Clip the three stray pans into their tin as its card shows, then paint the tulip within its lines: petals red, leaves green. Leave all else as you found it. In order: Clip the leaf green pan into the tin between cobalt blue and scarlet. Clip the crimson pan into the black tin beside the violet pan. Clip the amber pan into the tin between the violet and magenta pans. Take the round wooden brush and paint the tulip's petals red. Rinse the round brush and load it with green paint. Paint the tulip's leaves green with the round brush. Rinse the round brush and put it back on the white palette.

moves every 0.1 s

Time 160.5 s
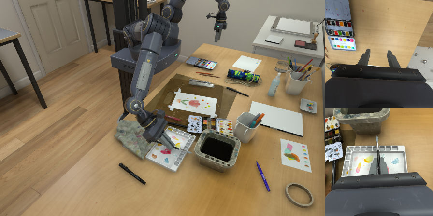C539 R508668389564571471459500409007e492569456 L597644615500600500549500587050e550523622

hold
R499503502500499500500
R499507502
R500507502
hold
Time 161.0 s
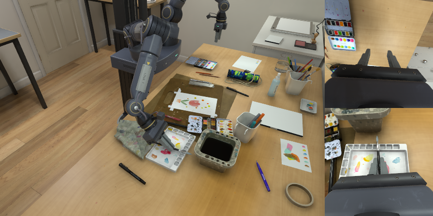C539 R508671390564571472459500409007e492571455 L597644615500600500549500587050e550523622

R500501501
hold
hold
hold
R499499501500500500523
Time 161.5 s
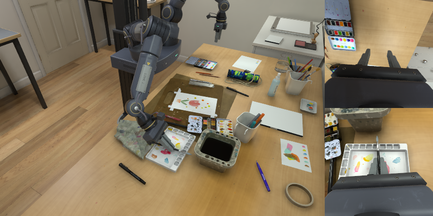C539 R508671390564571472459500409007e492571455 L597644615500600500549500587050e550523622

hold
hold
hold
hold
hold
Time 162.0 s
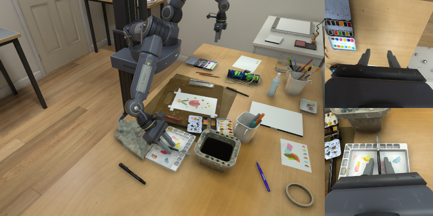C539 R508671390564572472459500409030e492571455 L597644615500600500549500587050e550523622

hold
hold
R499495501
R497489502
R495484503
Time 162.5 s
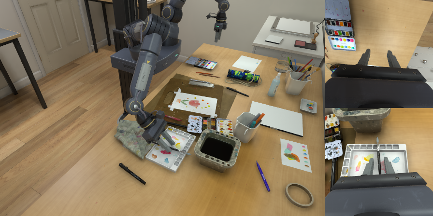C539 R507668390564572472459500409030e491570456 L597644615500600500549500587050e550523622

R493481504
R490478505
R486473507
R482469508
R482468509
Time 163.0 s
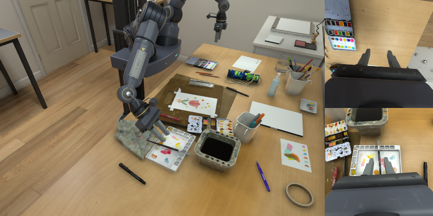C539 R501655393564571472459500409030e488560460 L597644615500600500549500587050e550523622

R485473508
R489481506
R493489503
hold
R499498501
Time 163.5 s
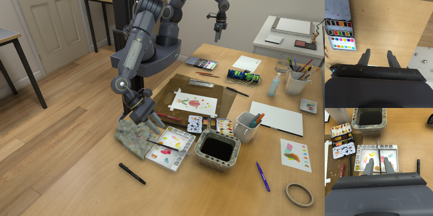C539 R497649395564572472459500409030e486553463 L597644615500600500549500587050e550523622

hold
hold
hold
hold
hold
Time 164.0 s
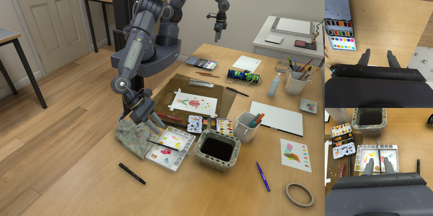C539 R497649395564572472459500409030e486553463 L597644615500600500549500587050e550523622

hold
hold
hold
hold
hold
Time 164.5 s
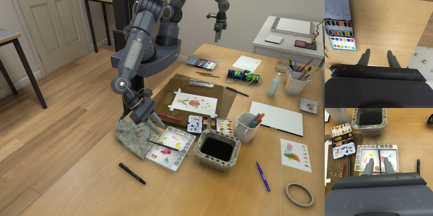C539 R497649395564572472459500409030e486553463 L597644615500600500549500587050e550523622

hold
hold
hold
hold
hold
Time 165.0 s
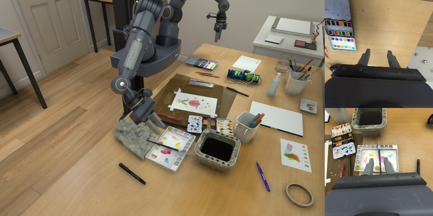C539 R497649395564572472459500409030e486553463 L597644615500600500549500587050e550523622

done
